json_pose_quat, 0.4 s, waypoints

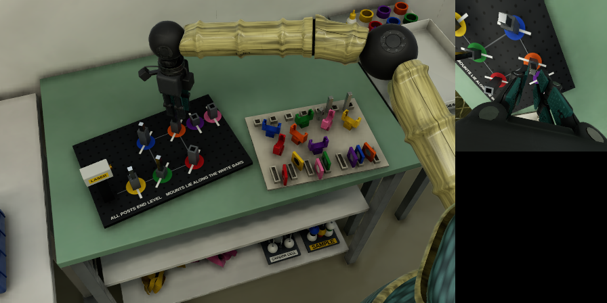R 860 85 920, -1 0 -100, 68 -73 -1, 21. Camera 82 354 1849, 51 -27 -81, -49 -87 -1
{"arm": {"position": [0.860, 0.085, 0.920], "rotation": [0.002, -0.931, -0.366, 0.002], "gripper": 0.021}}

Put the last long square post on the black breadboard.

{"arm": {"position": [0.810, -0.051, 0.933], "rotation": [0.003, -0.907, -0.422, 0.002], "gripper": 0.023}}
